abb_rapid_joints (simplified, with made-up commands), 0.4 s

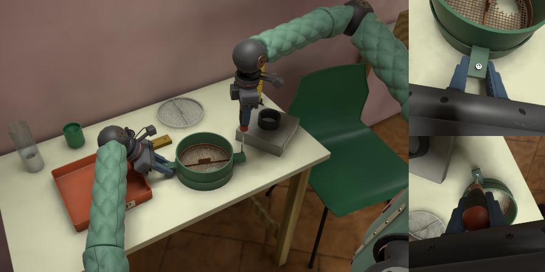R joints 102 44 -86 123 104 -95 -142, 607 -107 201, 0 0 -100, -67 74 0, 28. L joints 71 35 -70 88 118 -91 -81, 774 68 28, -49 -51 -71, -73 69 0, 26. Torso joints 517. Camera 190 665 940, 43 -59 -68, -81 -59 -1
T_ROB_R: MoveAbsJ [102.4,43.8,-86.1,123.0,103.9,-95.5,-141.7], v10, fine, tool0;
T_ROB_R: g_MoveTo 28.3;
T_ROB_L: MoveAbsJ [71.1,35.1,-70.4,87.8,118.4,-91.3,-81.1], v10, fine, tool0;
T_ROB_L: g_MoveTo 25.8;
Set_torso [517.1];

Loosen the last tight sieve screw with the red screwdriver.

T_ROB_R: MoveAbsJ [105.4,43.8,-89.4,123.1,104.8,-93.6,-90.7], v40, fine, tool0;
T_ROB_R: g_MoveTo 0.0;
T_ROB_L: MoveAbsJ [71.1,35.2,-70.3,87.9,118.3,-91.1,-80.8], v10, fine, tool0;
T_ROB_L: g_MoveTo 0.0;
